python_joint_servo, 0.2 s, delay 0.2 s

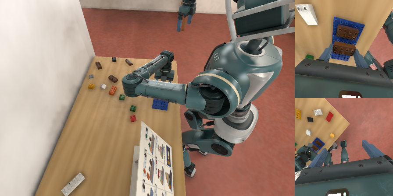R joints 126 47 -105 102 115 -97 53, 429 -217 321, 0 0 -100, 0 -100 0, 110. L joints 81 24 -97 111 84 -93 28, 346 75 66, -10 18 -98, -87 -50 0, 62. Torso joints 324. Base. Camera 5 652 815, 38 -48 -79, -77 -64 2
right.servo_j([2.192, 0.825, -1.833, 1.781, 2.015, -1.686, 0.925])
right.gripper.move(0.110)
left.servo_j([1.412, 0.413, -1.696, 1.931, 1.461, -1.627, 0.489])
left.gripper.move(0.062)
torso.move(0.324)
base.move(0.000, 0.000, 0.000)

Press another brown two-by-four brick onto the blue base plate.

left.servo_j([1.398, 0.412, -1.703, 1.925, 1.446, -1.616, 0.487])
left.gripper.move(0.053)
